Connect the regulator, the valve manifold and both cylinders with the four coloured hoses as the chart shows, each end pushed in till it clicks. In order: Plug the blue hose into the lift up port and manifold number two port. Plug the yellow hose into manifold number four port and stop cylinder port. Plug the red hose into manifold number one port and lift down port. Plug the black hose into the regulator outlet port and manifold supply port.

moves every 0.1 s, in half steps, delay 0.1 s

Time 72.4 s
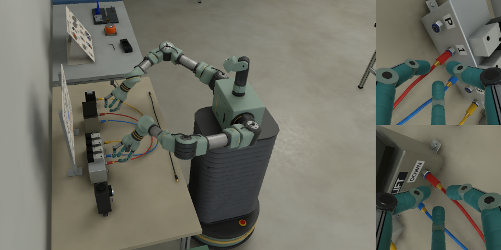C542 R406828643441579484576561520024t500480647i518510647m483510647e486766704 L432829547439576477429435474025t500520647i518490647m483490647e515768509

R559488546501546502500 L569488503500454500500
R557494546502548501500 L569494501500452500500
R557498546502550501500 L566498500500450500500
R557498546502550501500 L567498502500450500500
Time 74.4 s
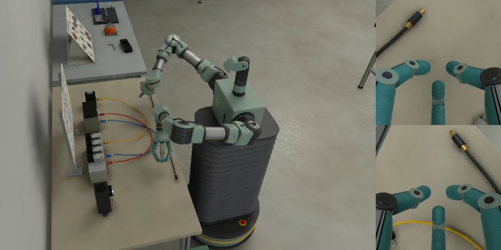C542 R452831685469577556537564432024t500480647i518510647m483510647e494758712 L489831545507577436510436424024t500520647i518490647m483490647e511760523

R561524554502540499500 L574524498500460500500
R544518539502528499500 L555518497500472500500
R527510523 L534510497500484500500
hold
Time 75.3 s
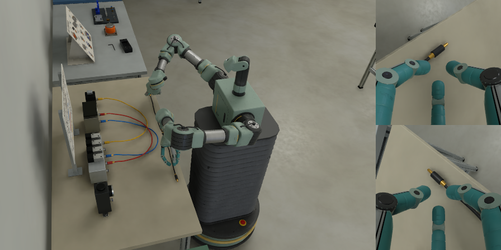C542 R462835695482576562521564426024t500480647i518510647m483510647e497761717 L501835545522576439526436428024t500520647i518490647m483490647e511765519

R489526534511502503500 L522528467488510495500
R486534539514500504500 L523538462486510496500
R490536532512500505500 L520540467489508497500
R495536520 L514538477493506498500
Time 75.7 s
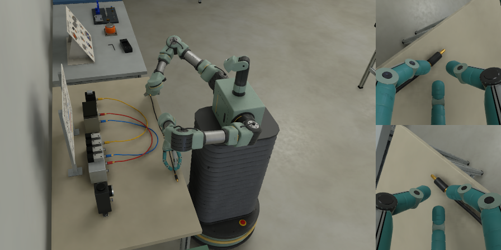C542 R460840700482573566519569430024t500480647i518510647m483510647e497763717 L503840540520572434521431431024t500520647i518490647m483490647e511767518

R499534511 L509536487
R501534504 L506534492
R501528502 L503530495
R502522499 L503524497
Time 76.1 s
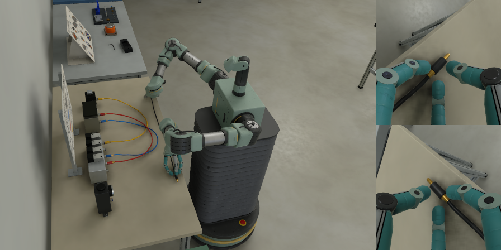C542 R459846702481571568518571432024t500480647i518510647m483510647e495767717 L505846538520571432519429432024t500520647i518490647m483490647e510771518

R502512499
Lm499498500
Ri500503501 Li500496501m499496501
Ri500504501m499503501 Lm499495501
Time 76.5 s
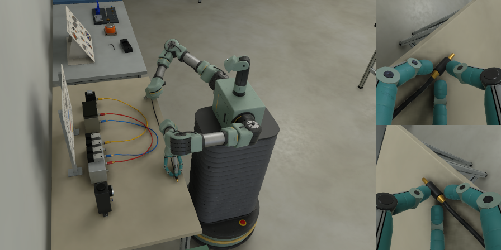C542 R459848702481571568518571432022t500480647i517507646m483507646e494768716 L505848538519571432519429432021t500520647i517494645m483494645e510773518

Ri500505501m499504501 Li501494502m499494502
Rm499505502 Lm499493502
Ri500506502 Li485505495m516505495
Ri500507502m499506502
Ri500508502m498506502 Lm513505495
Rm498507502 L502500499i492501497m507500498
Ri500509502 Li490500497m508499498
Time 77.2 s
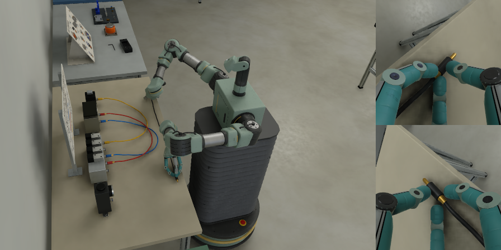C542 R459848702481571568518571432022t500480647i517507646m484507646e494768716 L505849537519571432519429432011t500520647i510497644m491497644e510774518

R502504501i500510501m497508502 Lm509499498
hold
Ri500510501m497508502
Ri500511502m497509503
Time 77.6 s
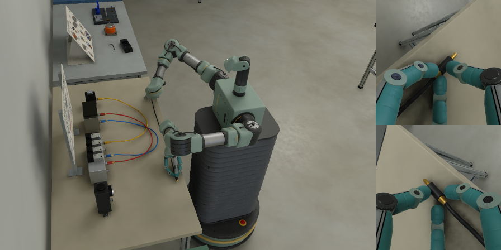C542 R459848702481571568518571432022t500480647i517507646m484508646e494768716 L505848538519571432519429432011t500520646i510497645m491497645e510774518

hold
Ri500512502m497510503
Rm496510503
Ri500512502
Ri500513502m496510503
Ri492498501m508497501
Ri485494495m515493494
hold
Ri493498497m507497496
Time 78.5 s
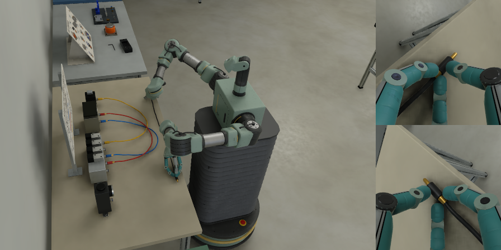C542 R459848702481571568518571432014t500480647i512505646m489505646e494768716 L505848538519571432519429432011t500520646i510497645m491497645e510774518

Ri494502499m508499498
Ri494501499m509499497
Ri493501499m510498497
hold
hold
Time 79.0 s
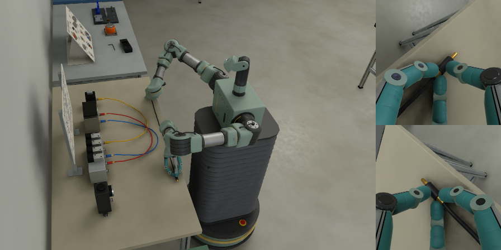C542 R459848702481571568518571432011t500480647i510503645m491503645e494769716 L505848538519571432519429432011t500520646i510497645m491497645e510774518

hold
R500480494 L500482494
R497462482499498498500 L495462489502504501500
R492442458498492499500 L489444474504510501500
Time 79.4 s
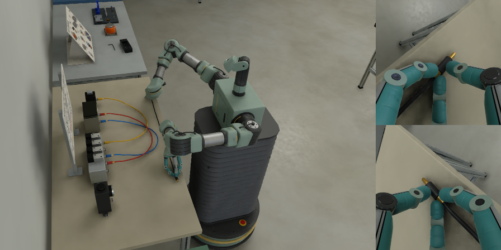C542 R459848702481571568518571432011t500480647i510504646m491503646e494768716 L504848537519571432519429432011t500520646i510496645m491496646e510774518

R490434434495484497500 L484436457506518500500
R484436407493474498500 L477440434508526500500
R480444385493468496500 L472446414509532502500
R476454372492462494500 L468454401509538502500
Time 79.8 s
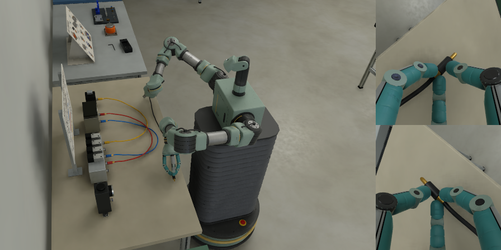C542 R456838691476573564526568432011t500480647i511504646m491503646e493762713 L501838530512573433512432428011t500520646i510496645m491496646e514764512

R476460363492460494500 L468460395511540501500
R478466363492458494500 L468466395510542499500
R479470360493458496500 L469470397508542500500
R479474360493456496500 L468474401506542500500
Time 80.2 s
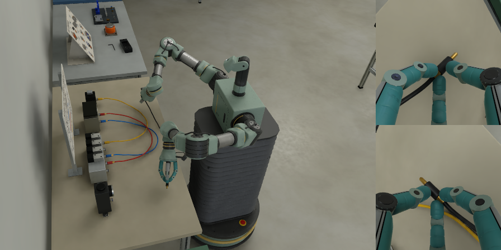C542 R451832669465577554543564437011t500480647i511504646m491503646e487758701 L494833514498577436496436423011t500520646i510496645m491496646e526756499

R479478360493456496500e470488415 L468478407506542500500
R481482360493456496500e473488412 L466482414506542500500
R483484359495458497500e475492410 L465484419504542501500
R485488357495458497500e476498407 L466488424504544501500
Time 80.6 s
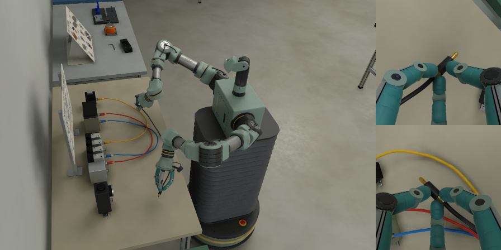C542 R447829647455579542559561447011t500480647i511504646m491503646e482755688 L488830499484580442477439424011t500520646i510496645m491496646e539754487

R487492358498458499500 L465490429502544501500
R487494358498456499500 L464494437502542501500
R489496358498456499500 L464496446501542502500
R492498359498458501500 L461498457500540500500
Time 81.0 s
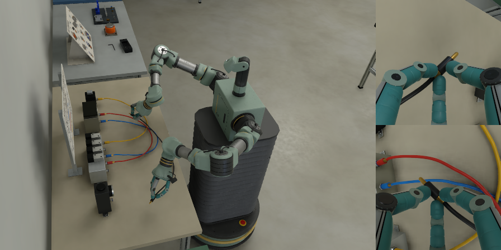C542 R444828623448580530570560461011t500480647i511504646m491503646e478754673 L481829488471581449460441430011t500520646i510496645m491496646e550757478

R492500359498458501500 L459498466498540501500
R494500358499460502500 L458498476499540502500
R494500358499460502500 L456498485499540502500
R498502359499462502500 L457500495499538502500
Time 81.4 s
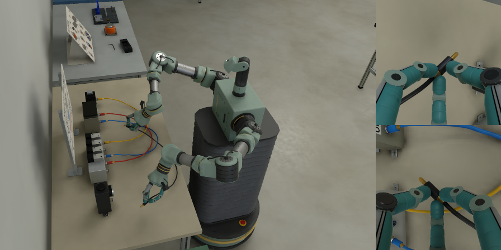C542 R442829600443580517577560478011t500480647i511504646m491503646e476756658 L474829483460580456445441441011t500520646i510496645m491496646e556761474

R498502359499462502500 L455502502499538502500
R498502361499462504500 L454502513499536504500
R500502359499462504500 L452502520499536504500
R500504361499462504500 L451502524497536505500
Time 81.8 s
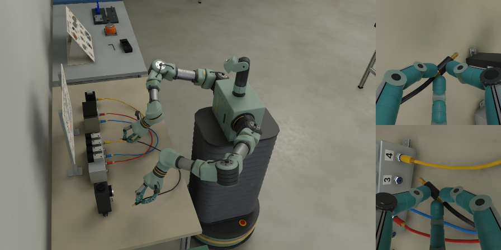C542 R440829576439579504579561494011t500480647i511504646m491503646e477760643 L466830483451580465435440454011t500520646i510496645m491496646e557764473

R500504361499464504500 L449502527497536505500
R499506371497466505500 L454506528497532505500
R499508386497470505500 L457508525497530505500e476512509
R497510407497476505500 L463510523499524504500
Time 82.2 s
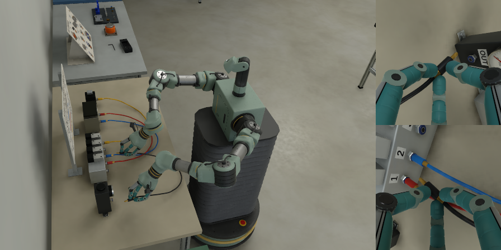C542 R440831553438578493578562510011t500480647i511504646m491503646e479765628 L458831487443578474429438468011t500520646i510496645m491496646e554766474

R495514424499480504500 L468512519499520502500
R493518438499484504500 L470518519499516502500
R491524446499486504500 L471524516499514502500
R491526459 L475526515499510504500
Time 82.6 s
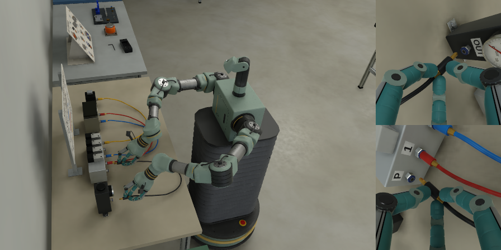C542 R438833540438577486575564518011t500480647i511504646m491503646e482770618 L452834490439577480427436476011t500520646i510496645m491496646e551768475

R490526472499492502500 L479524512
R494518485 L488516510499504502500
hold
R500500500
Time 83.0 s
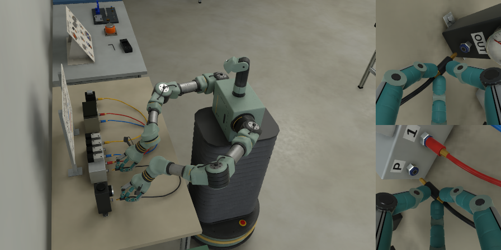C542 R436838535438576483573565521011t500480647i511504646m491503646e484776614 L449838492438576482427435479011t500520646i510496645m491496646e548771476

hold
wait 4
R502496506 L502496506
R502496508
L500496506
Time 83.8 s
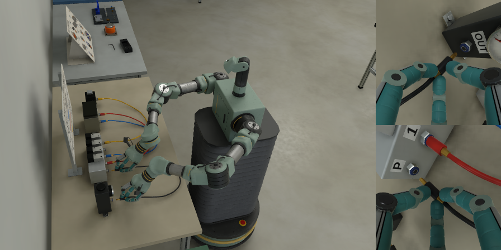C542 R436838535438576482573565521011t500480647i511504646m491503646e484776614 L449838492437576482427435480011t500520646i510496645m491496646e548771476

hold
L501496504
hold
hold
R494494500501500496500 L496492501501500498500
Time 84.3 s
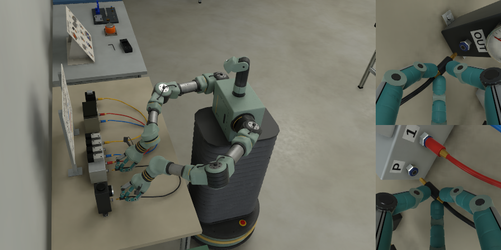C542 R436838536438576482573565521011t500480647i511504646m491503646e483776614 L448838493437576482427435480011t500520646i510496646m491496646e547771476

R485492498502500491500 L487488499
R482492497 L483488499
R482496497 L482492497
R485496498 L485496498
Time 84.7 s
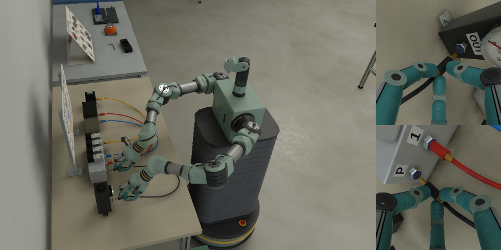C542 R434837535440578483575562522011t500480647i511504646m491503646e484776613 L446837492438577483426436479011t500520646i510496646m491496646e546771477

R487496497 L487496497
R485494500 L485492498
R484494500 L483490499
R482494501 L483490499
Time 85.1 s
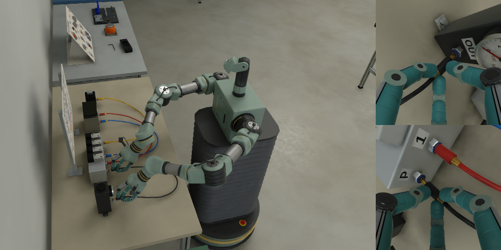C542 R432837534441579483576562522011t500480647i511504647m491504646e485778612 L444837491438577483426436479011t500520646i510495646m491496646e544771478

R481494499 L482492497
R479496498 L482496497
R479498498 L481498497
hold
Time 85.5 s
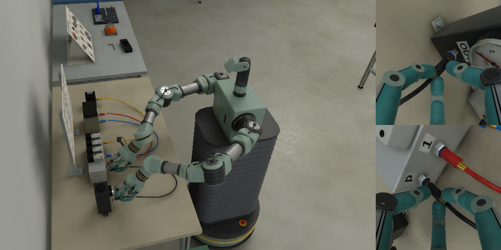C542 R430837534441579483576561522013t500480647i511507647m492506646e485779610 L442836491439577483426436479013t500520646i510493646m491493646e543771479

L489498499
Ri492495496
hold
hold
R482496503 L487498497
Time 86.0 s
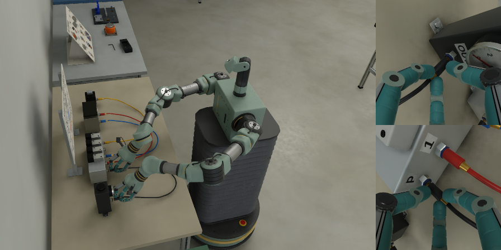C542 R429837533441579483576561522014t500480647i511509647m492507646e486779609 L441836491439577483426437479014t500520646i510492646m491492646e542771480

R476494503 L481496497
R469492502 L474494495
R463492502 L471492494
R461494501 L467494493i491509495m509508495
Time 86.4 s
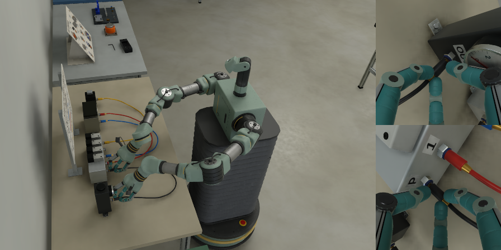C542 R428836533442579483576561522016t500480647i511511648m492509647e486780609 L440836490439577483425437479016t500520646i509489646m491490647e541772481

R459498501 L464494491i491509495m509508496
R463498500 L464496489i491509495
R463500500 L464498489
hold
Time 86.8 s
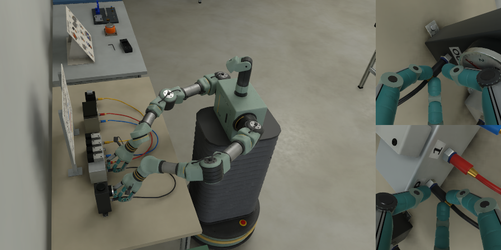C542 R426835532442580483577560522019t500480647i511514648m492513647e488781606 L439835490438577483426436479013t500513644i510488646m491488647e539772481

L469500492
R483506505 L480504495
R496508507499500504500 L494508500e502494499
R509510510 L505510505e507492496
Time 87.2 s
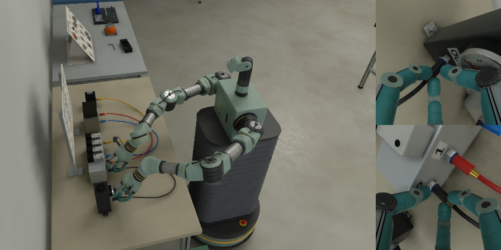C542 R426835532442580483577560522021t500480647i512516648m492514647e489782605 L439835490437576483427435479012t500512644i510488647m491488647e539773481

R515508510 L512512507
R513504509 L512510507
R508500508i492496497m508495496 Lt500501500i490505495m508504496
Ri490498496m508498496 Lt500501500i490502496m507501497
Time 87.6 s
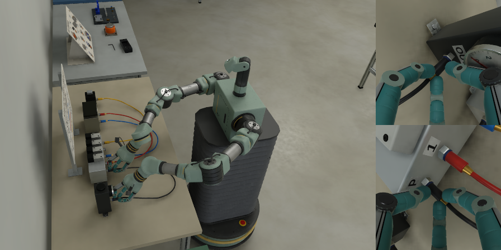C542 R428837533441579483576561522013t500480647i511507647m492506646e486780609 L440837491438576483426435479012t500519646i511493646m492493646e541772480

Ri489499496
Ri489498496 Li490500496
Ri488497496
Rm509499496
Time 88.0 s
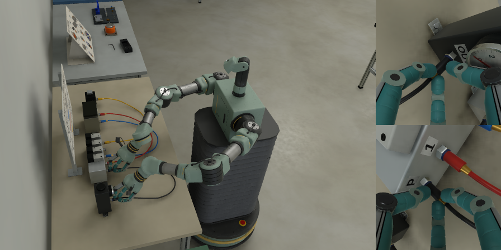C542 R428837533441579483576562522012t500480647i510506647m491505646e485779610 L440837491438577483426436479012t500520646i510494646m492495646e542771480

hold
R505496503
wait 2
R507496504t500501500i505503499m493505501 L505496505i508495501m490495500
R507494504t500500499i510506498m490507500 L505496505499500498500i509494501m489493500
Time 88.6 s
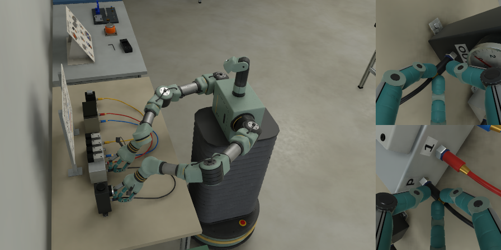C542 R428837534441579483576562522011t500480647i509506648m490504646e485779610 L441837491438577483426436479012t500520646i510495646m491495646e542771480

R509492504t500500499i511506498m489508500 L507494504i510493501m488493500
R508486506t500499500i508504499m494504500 L507486504i505497501m495497501
R515468508i502501501m499501501 L514468506i501500500m500500501
R524446512 L526446509i498501500
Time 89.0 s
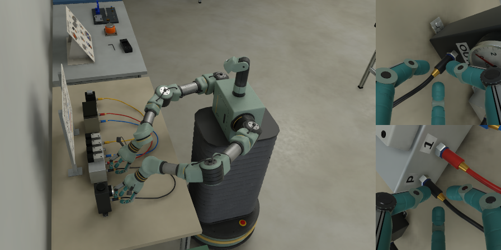C542 R430836533441579483576562522026t500480646i519511646m481511646e485778611 L441837491439577483426436479027t500520646i519489647m481489646e542771480

R537430514i498499501m502499500 L537428513m502501500
R547422518 L548420516
R562416522 L562414520
R577410524 L576410526e558450484
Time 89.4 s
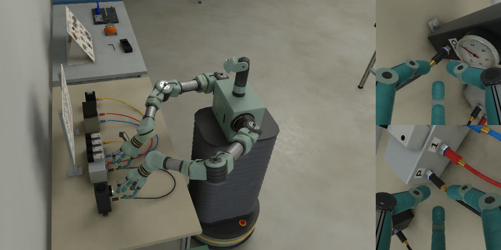C542 R434827535441578483575562522025t500480647i518510647m482510647e485770614 L446827492439577483426436479025t500520646i518490647m482490647e547765478

R587406530 L587406528e566448484
R592406530 L592406530e569448487
R583418529 L582418527
R567434525 L567434523
